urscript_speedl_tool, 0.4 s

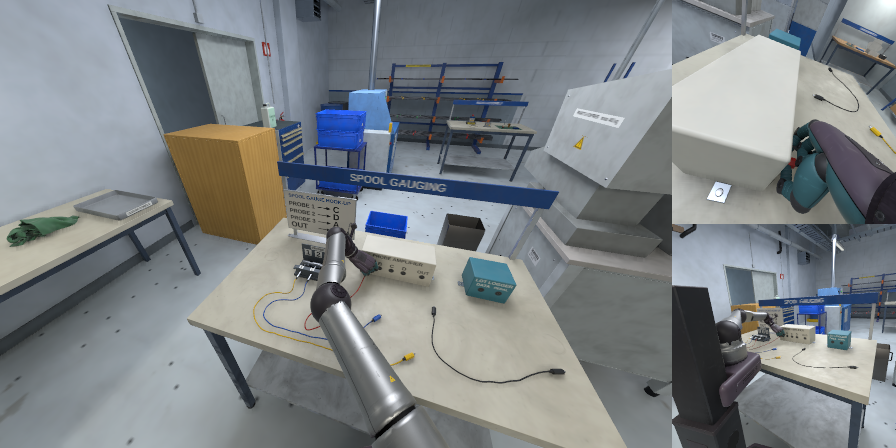R 137 707 706, 14 95 26, 89 0 -46, 1, tips 13 36 105, 18 59 108, 6 45 63, -10 43 56, -22 42 51. Base. Camera 745, 0 55 83, 100 0 0

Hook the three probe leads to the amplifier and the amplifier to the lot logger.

speedl(in_tool([-0.009, 0.002, -0.001, 0.01, 0.00, -0.04]), a=5)
rq_move(255)
set_thumb([-0.002, -0.003, 0.003])
set_index([-0.002, 0.002, 0.005])
set_middle([0.000, 0.000, 0.000])
set_ring([0.000, 0.000, 0.000])
set_little([0.000, 0.000, 0.000])
set_base([0.001, 0.000, -0.001])
